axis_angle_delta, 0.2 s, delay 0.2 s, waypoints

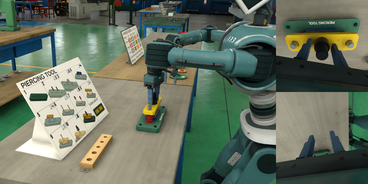R 378 -261 116, -1 0 -100, -100 -1 1, 40. L 418 -1 100, 0 0 -100, 26 97 1, 50. Base. Camera 205 1199 574, 22 -92 -34, -97 -24 3

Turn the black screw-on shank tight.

right position: 0.0 0.0 0.0; rotation: 0.09 0.92 -0.39 0.2
left position: -0.1 0.4 3.9; rotation: 0.07 0.82 0.56 0.5
base: 0.0 0.0 0.0
